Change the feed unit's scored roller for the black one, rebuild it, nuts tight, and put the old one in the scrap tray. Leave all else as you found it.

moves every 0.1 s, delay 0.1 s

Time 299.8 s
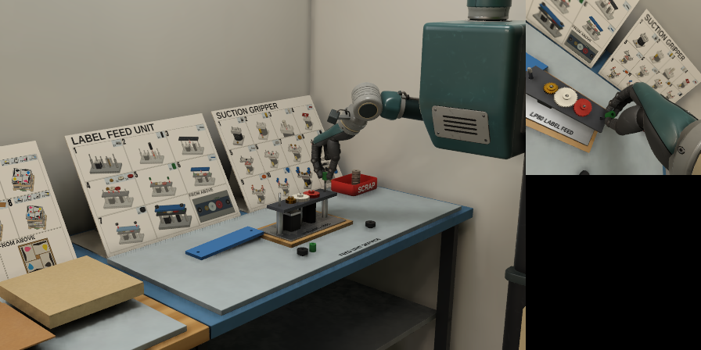C515 R538613679500600500428500569007t516535625i524557625m506557626r490543556l478542551e639574666

R500506498
R500505499
R500505499t499512496
R500505499
R500505498
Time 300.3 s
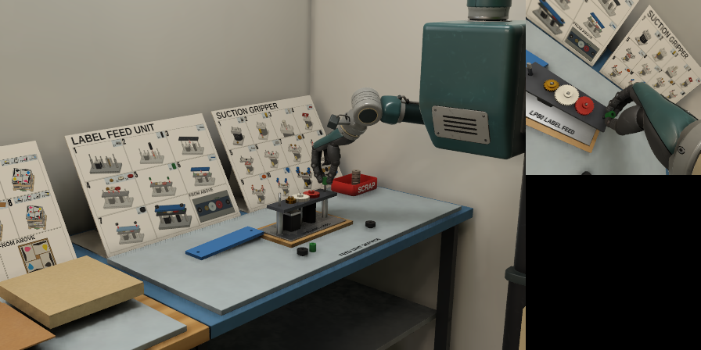C515 R538616679500600500428500569007t515535625i524557625m506557626r490543556l478542551e640575665

R500505498
R500506499
R500506499
R500505499
R500505499
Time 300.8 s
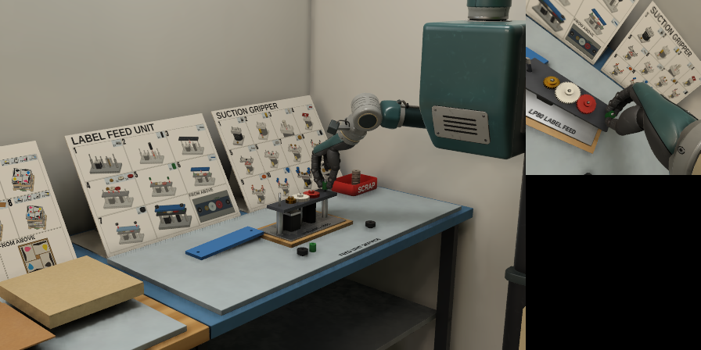C515 R538619679500600500428500569007t515535625i524557625m506557626r490543556l478542551e640576665

R500505499
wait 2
R500500499t500514495
hold
Ri498494498
hold
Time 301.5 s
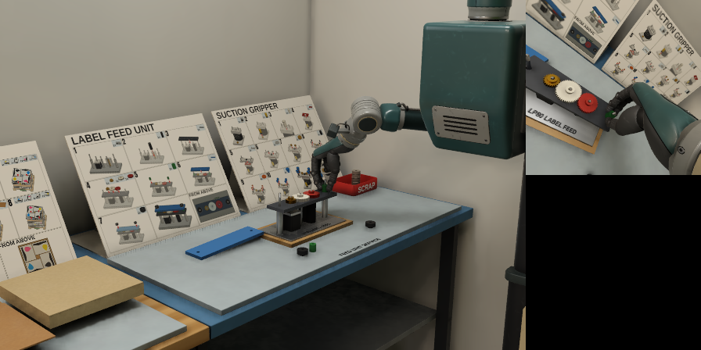C515 R538621679500600500428500569007t515535624i523557625m506557626r490543556l478542551e640577664

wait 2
R500499498t500508498i500496499m500495498
Rt500501500i500499500m500499500
R500498499t500499500i500501500m500501500
R500497499t500499500i499502500m500502500
R500494499t500499500i500503500m500502500
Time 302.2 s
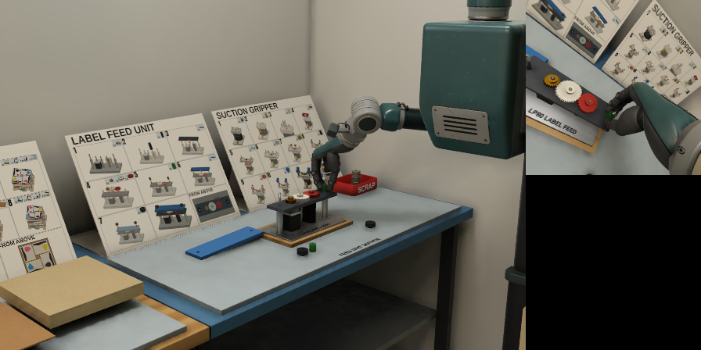C515 R538620679500600500428500569010t515533625i524559626m506558626r490543556l478542551e640577664

R500490497t500498500i500503500m500503500
R499480493t500493499i500508499m500509499r500498502l500499502
R498473487t500493499i500508500m500509499r500497504
R494475471i500505500r500498507l501498505
R490484456m500502500l501499503
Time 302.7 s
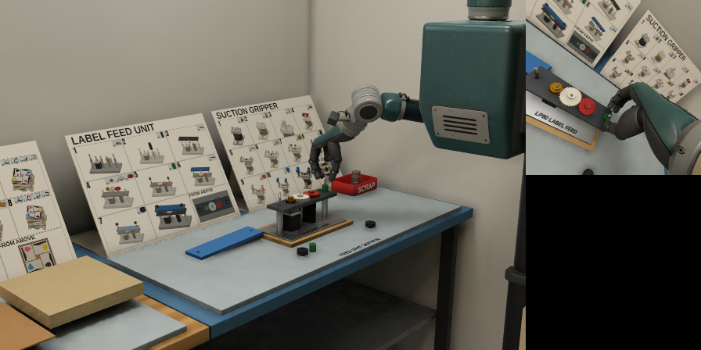C515 R537611674500600500428500569026t515526624i523568625m507568625r490541560l478540554e638576666

R488497447r500500503
R488507445500500499500r500500502l500500502
R488514445r500500502e476520486
R488518446r500500502e476521484
R488523447r500500502l500500502
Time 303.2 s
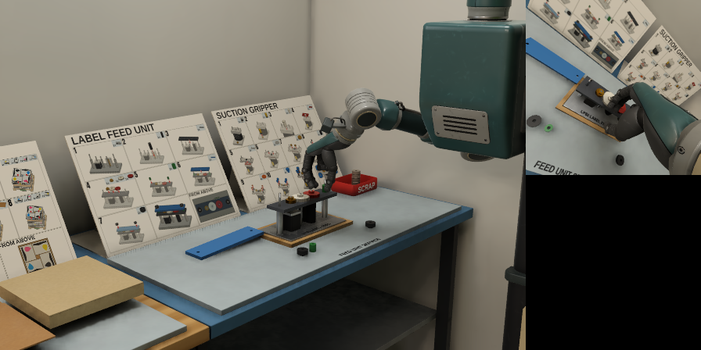C515 R532613649500600500428500569027t515526624i523568625m507568625r490541564l478540557e628584661

R489527450
R491531457
R493533466
R496529479l501499501
R498522490
